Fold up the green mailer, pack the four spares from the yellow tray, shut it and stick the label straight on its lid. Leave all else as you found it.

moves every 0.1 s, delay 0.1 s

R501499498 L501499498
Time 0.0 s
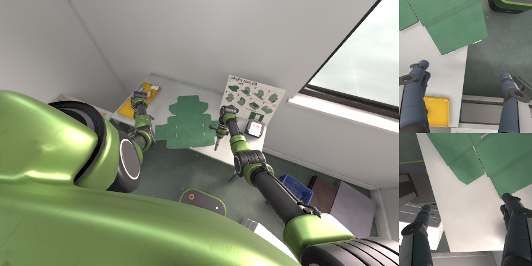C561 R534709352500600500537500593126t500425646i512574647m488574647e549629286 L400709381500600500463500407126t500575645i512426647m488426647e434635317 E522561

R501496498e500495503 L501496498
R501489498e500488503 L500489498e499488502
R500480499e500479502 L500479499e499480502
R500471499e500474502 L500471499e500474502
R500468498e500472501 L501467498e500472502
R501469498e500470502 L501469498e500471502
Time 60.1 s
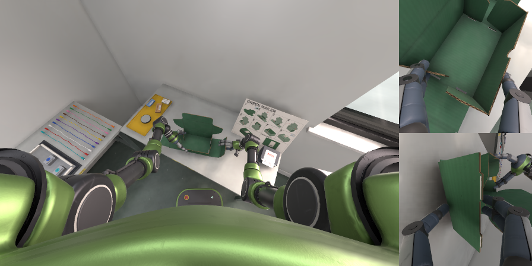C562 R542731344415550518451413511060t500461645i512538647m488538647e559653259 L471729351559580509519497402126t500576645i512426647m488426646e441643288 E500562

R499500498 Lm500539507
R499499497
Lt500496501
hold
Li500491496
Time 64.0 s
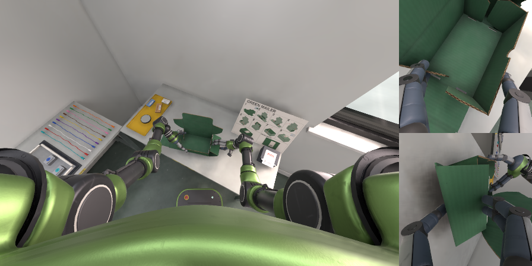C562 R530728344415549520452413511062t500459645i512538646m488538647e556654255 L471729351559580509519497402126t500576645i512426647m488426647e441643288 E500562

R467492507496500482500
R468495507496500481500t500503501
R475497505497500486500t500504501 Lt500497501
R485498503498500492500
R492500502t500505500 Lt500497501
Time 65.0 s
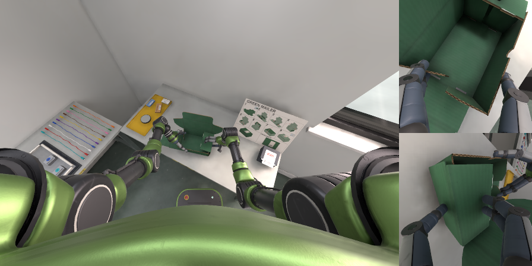C562 R518726347431570516432429516063t500458646i512538647m488538647e553654257 L471729351559580508518497402126t500575646i512426647m488426647e441643288 E500562

R494500505498499490500t500509500 L503504496495499498500t500493502i500504501m500507502
R493500506497499485500t500509499 L503504498494498498500i500503502m500506503
R493500505496499482500 L503504499495498499500t500492502i500505502m500508503
R494501503496500481500t500508499 L503504500495497499500t500494502
R496503502496500481500 L503504501494497499500t500494501i500507502m500510503
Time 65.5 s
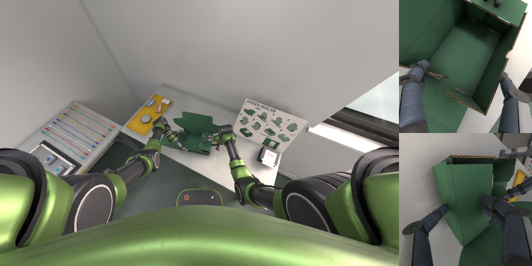C562 R517726348441579514422439517060t500461646i512538647m488538647e552653261 L471728352559580508521495402126t500571647i512427646m488424645e441643290 E500562

R497503502496500482500 L503504501t500494501i500507502m500510503
R499504501496500485500 L503504501494498499500t500493501i500507502m500510503
R499505501497500487500 Lt500492502i500507502m500511504
R500505500497500489500t500502500i500499499 L503505498495499499500t500491502i500507502m500512504
R500504500t500501500 Lt500489502i500507501m500513503
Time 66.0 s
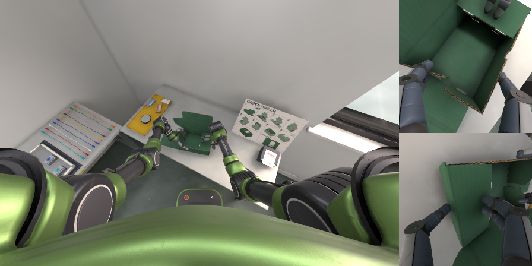C562 R516727349460591510411459520056t500465645i512538647m488538647e548652266 L472728354559580509524493403120t500568647i512433648m488428646e441642291 E500562

L502505497t500488503i500508502
Rt500499500 Lt500487503m500514504
hold
R501502499t500498500i500500501 Lt500485503i500509502m500516504
Rt500498500 Lt500483503i500510502m500517504
Rt500497500
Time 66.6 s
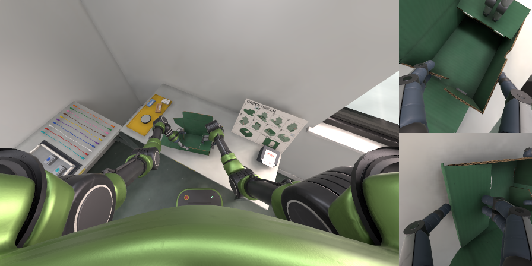C562 R516728349466594508409465521057t500464645i512538646m488538646e547651268 L472728354559580510525494403118t500568646i512437648m488428646e441642291 E500562

Lt500482503i500510502m500519505
Lt500481503m500520505
Lt500480503i500509501m500521505
Lt500479503i500510501m500523505
Lt500478503i500510501
Lt500477502i500510501m500525505
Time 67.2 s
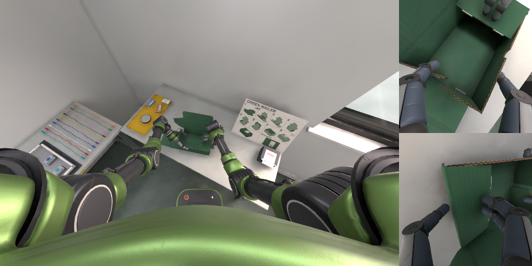C562 R516728349466594508409465521060t500461645i512538647m488538646e547651268 L472729353559580508524492403111t500564647i512445649m488428645e441642291 E500562

Lt500478501i500507500m500524503
Lt500487500i500501499m500514501
Lt500495499i500497498m500506499
Lt500499499i500495498m500503499
Lt500501498i500494498m500503499
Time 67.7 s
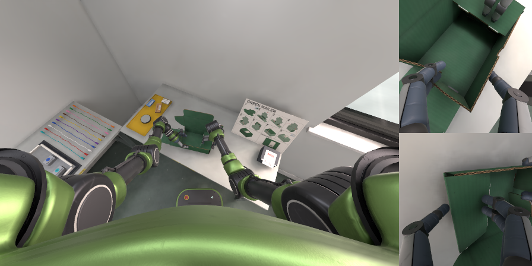C562 R517728348466594508409465521060t500461645i512538647m488538647e547651267 L472729352560580506524490403082t500549648i512455649m488446648e441640293 E500562

hold
Lt500500499
Lm500504500
Lt500500499i500495499m500504500
Rm500500501 Lt500501500m500503500
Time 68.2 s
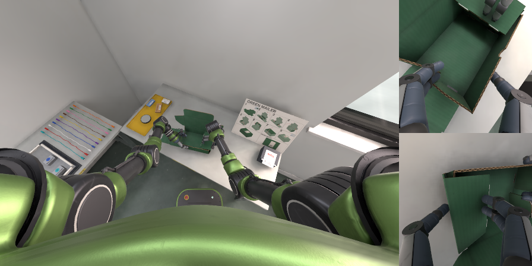C562 R517728348466594508409465521059t500461645i512538647m488538647e547651267 L472730352559580507524490404087t500552646i512453648m488444647e441640293 E500562

Li500495499
hold
hold
Lt500499500i500496500m500504500
Rm500500499
hold
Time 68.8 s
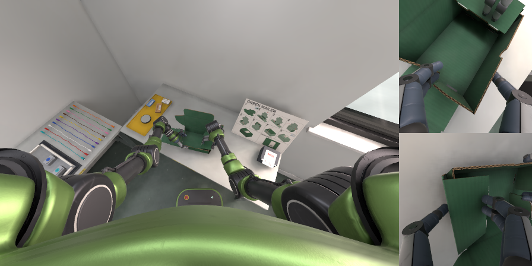C562 R517728348466594508409465521060t500461645i512538647m488538647e547651267 L472730352559580506524490404091t500555646i512451647m488443646e441640293 E500562

hold
Lt500499500
hold
Lm500503501
hold
Ri500499499 Lt500499500i500496499
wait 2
Lm500504500
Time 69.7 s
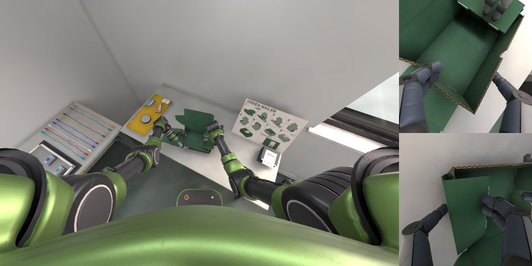C562 R517728348466594508409465521060t500461645i512538646m488538646e547651267 L472730352559580507524490404092t500555646i512450647m488442646e441640293 E500562

hold
hold
hold
Ri500500501
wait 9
Rt500501501
hold
hold
hold
hold
hold
Rt500501499
hold
hold
L500497498503500501500t500501500i500495500m500502501
L500494497507500502500t500509501i500488501m500494502
L500491496511500502500t500513501i500484501m500490502
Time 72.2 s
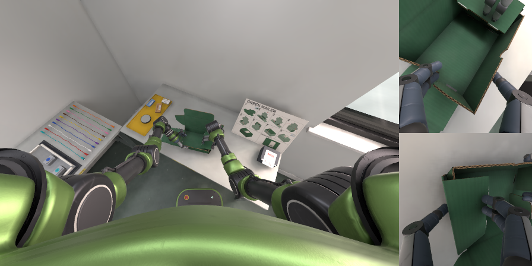C562 R517728348466594508409465521060t500461645i512538647m488538646e547651267 L472729352559580507524490403093t500556646i512449647m488443646e441641292 E500562

L500490495512500502500t500514501i500483500m500489501
L499489496513500503500t500510500i500486499m500488499
L498489498513500503500t500507499i500491499m500493499
L497489499513500503500t500504499i500496499
L496490500513500503500
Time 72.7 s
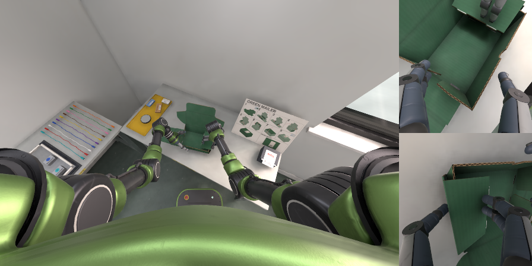C562 R517728348466594508409465521060t500461645i512539647m488538646e547651267 L472726352556580519524506403126t500573646i512427647m488426647e442648278 E500562

L495492502509502502500
Ri500499499 L494494504506505500500
L494496506502507499500
L494498507500508499500
Ri500498500 L495499507500508499500
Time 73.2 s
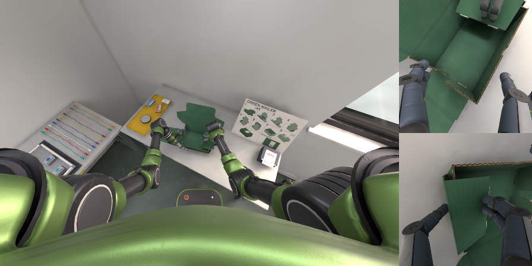C562 R517728348466594508409465521060t500461645i512539646m488538646e547651267 L470723353556579527520518404126t500575646i512426646m488426647e442649273 E500562

L495500508500508499500
L495501507500508499500
L495502507499508499500
Rt500499500 L495503507499508499500
L496503507499508499500
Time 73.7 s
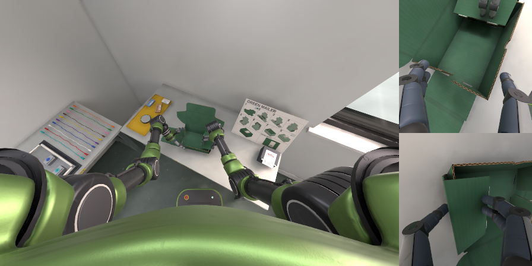C562 R517728348466594508409465521060t500461645i512538646m488538646e547651267 L468724356560578520510518402126t500575646i512426646m488426647e441646282 E500562

L499501511499507500500
Rm500499500 L502500514498505500500
Ri500498501m500499501 L504499514
L504499512498502500500
L503499507
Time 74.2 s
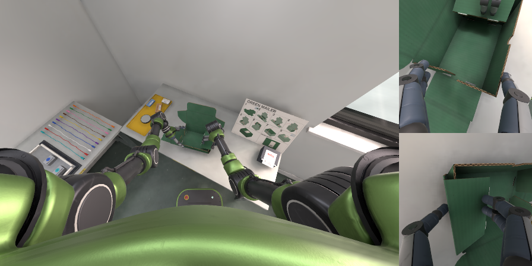C562 R517728348466594508409465521060t500460645i512538646m488538646e547651267 L468725360562578513502515401126t500576645i512426646m488426647e440640293 E500562

hold
Rt500501500m500500499
Lt500499500
hold
hold
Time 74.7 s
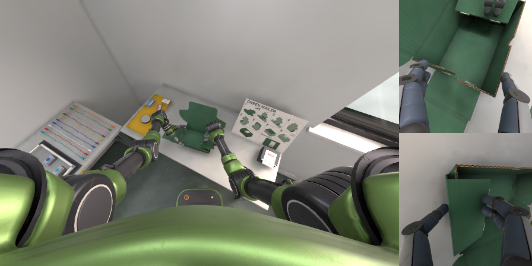C562 R517728348466594508409465521060t500460645i512538647m488538646e547651267 L468725362562578512501514401126t500576645i512426646m488426647e440637298 E500562

Ri500498499 Lt500499501
hold
L501498498
Rt500502500
L501498498t500498500
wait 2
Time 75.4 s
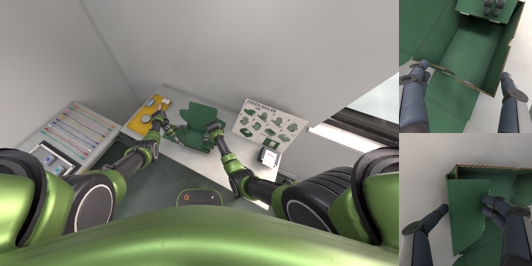C562 R517728348466594508409465521060t500461645i512538646m488538646e547651267 L468724362562578512501514401126t500575646i512426646m488426647e440637297 E500562

Ri500497500 Lt500501500
Lt500506498i500495498m500495498
Lt500515493i500486493m500486493
Lt500522486i500477487m500477486
Lt500522483i500476484m500477484
Lt500516487m500483487
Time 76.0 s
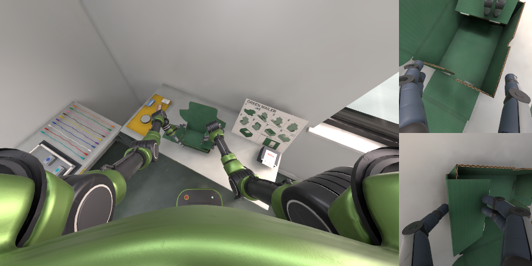C562 R517728348466594508409465521060t500461645i512538646m488538646e547651267 L468724362562578512501514401126t500587640i512414641m488414641e440637297 E500562

hold
hold
hold
R501500497500497499500 L502500494500499500500t500495503i500504502m500505503
R503500495500495499500 L503501489500498500500t500487509i500512508m500512508
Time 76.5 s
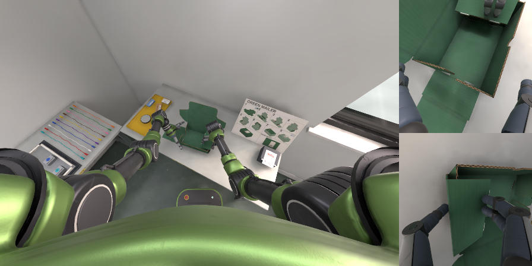C562 R517728348466594508409465521060t500461645i512538646m488538646e547651267 L468724362562578512501514401126t500603627i512398629m488398629e440637297 E500562

R504500494500493499500i500496500 L504502485501497500500t500496504i500503503m500503503
R505500493500492500500 L504502483501497500500t500498501i500503501m500503501
R505500493500491500500 L504502483501497500500t500498501i500503501m500503501
R505500493500491500500 L504502483501496500500i500502500m500503500
R504500494500491500500 L504502484501496500500i500504503m500504503
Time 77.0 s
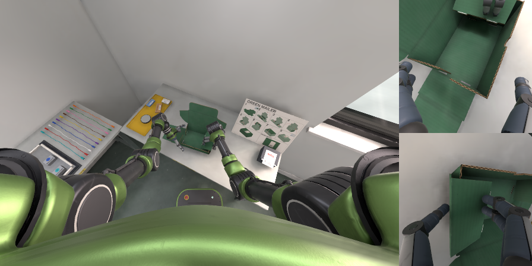C562 R518728346466594504407465512060t500461645i512539646m488538646e548652265 L470725357561578514504515401126t500595633i512407634m488407634e441642289 E500562

R504500494500491500500 L503502484501496500500t500497502i500503502m500503502
R504500494501491500500 L503502484501497499500t500494503i500506503m500506503
R504500494501492499500 L503502484501497499500t500498501i500501500m500502501
R503500495501494499500i500495500 Li500501500
Rt500500501 L502500493t500501500i500499500
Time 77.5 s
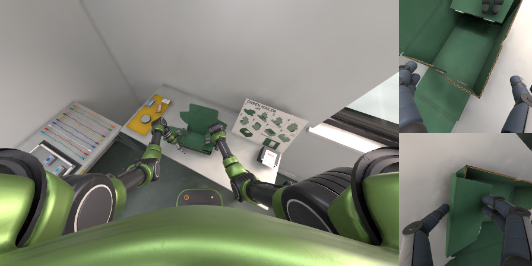C562 R520728344465594501406465502060t500461645i512539647m488538646e549652263 L471726352561577518509516402126t500590636i512411636m488412637e442647280 E500562

Lm500499500
R500501499500499500500
hold
hold
R500500499t500500499
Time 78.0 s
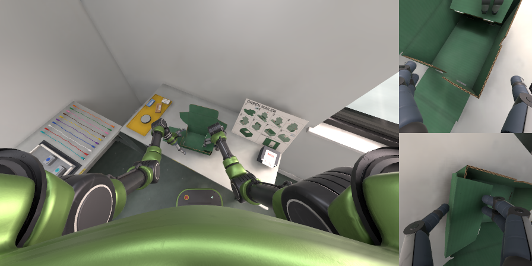C562 R520728343465594500406465499060t500461646i512538647m488538646e549652263 L471727351561577519510516402126t500591636i512410637m488410636e442648277 E500562

R500499499e500503501 L500498499e500504499
Ri500495500e500508500 Le500509496
Re500514499 Le501516494
R500500499e500517498 Le501519494
Rt500501500e500518499 L501500499e501520494
Le501516496
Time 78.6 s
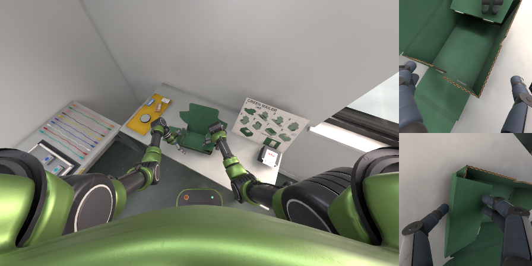C562 R520725344465594500406465499060t500460645i512538647m488538646e549652262 L471723351561577519510516402126t500591636i512410637m488410637e442648276 E500562

hold
hold
hold
hold
L507499511499500505500
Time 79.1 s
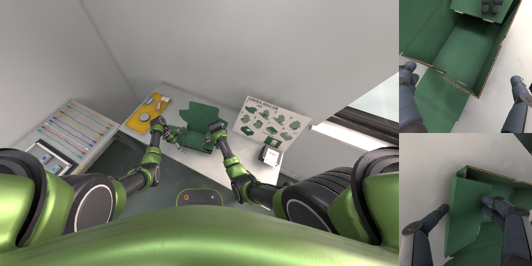C562 R520721344465594500406465499060t500460645i512538647m488538646e549653262 L471720351561577519510516402126t500591636i512410637m488410637e442649274 E500562

L513500522498501509500
L517502528495502511500
Rt500502500 L516505526491503510500
L512509519486504507500
L508510511484504505500
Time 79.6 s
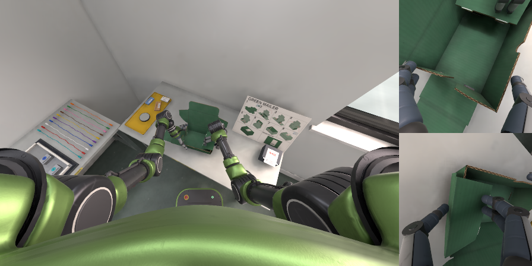C562 R520721344465594500406465499060t500461646i512538647m488538646e549652262 L475721359553584513506511401126t500591636i512410637m488410637e444645285 E500562

L504508504487503502500
hold
hold
Lt500498501
Ri500497500 Lm500504502
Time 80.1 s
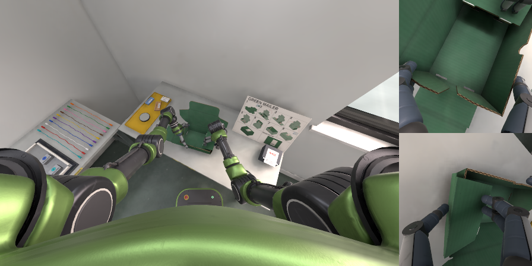C562 R520721344465594500406465500059t500461646i512537647m488538646e549653262 L477723361551586500503498400126t500592635i512411637m488408635e446634302 E500562

Lt500497501i500499499
L500500498499499500500t500499501i500505503
L500499498498498501500t500500501i500512508m500511508
L500498498496497501500t500501499m500512508
Ri500498499 L500497499495497501500i500504503m500513509
Li500504503m500508505
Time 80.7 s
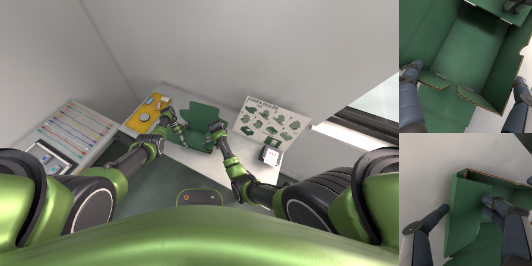C562 R520721343465594500406465499059t500461646i512537647m488538646e549653262 L477723361550587499505497400126t500593634i512419643m488412638e446633303 E500562

R500500499 L499499498496498500500t500501500m500508505
L499500498t500499501i500501500m500505502
Lt500494504i500505501m500509504
Ri500499500 L499499498
R500500499 Li500501501
